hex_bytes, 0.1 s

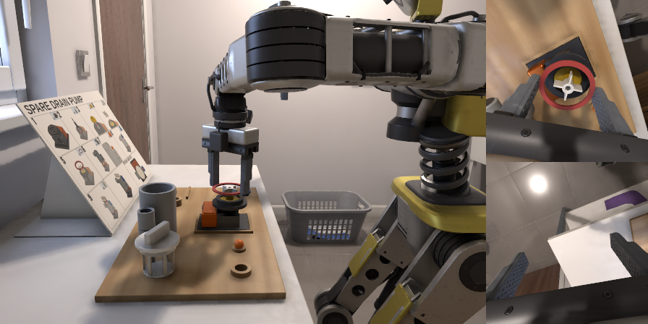R 132 70 1111, 0 100 0, -9 0 -100, 110. L -24 228 680, 0 100 0, 80 0 -60, 70. Base. Camera 1130, 1 26 97, 100 -2 0

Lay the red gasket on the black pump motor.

8008008008008008000008038038618008008007BF800800800
